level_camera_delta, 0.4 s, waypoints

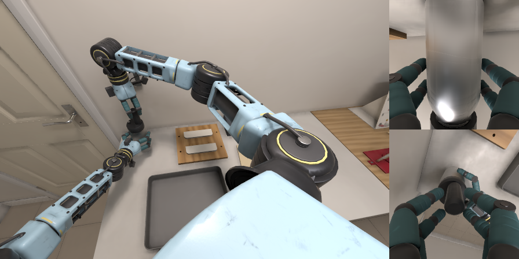R -250 388 435, 0 100 0, 55 0 -84, 28, tips 19 -22 131, 19 22 131, -19 22 131, -19 -22 131. L -266 546 427, 8 35 93, -100 0 9, 71, tips 19 43 131, 19 -44 131, -19 -43 131, -19 43 131. Base. Head -47 49. Camera 643, 0 76 65, 100 0 0

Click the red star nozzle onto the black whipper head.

R508439500500496500501t500500500i500500500m500501500r500500500 L500502499500500500485t500485499i499525497m499525497r499475497 B500500500
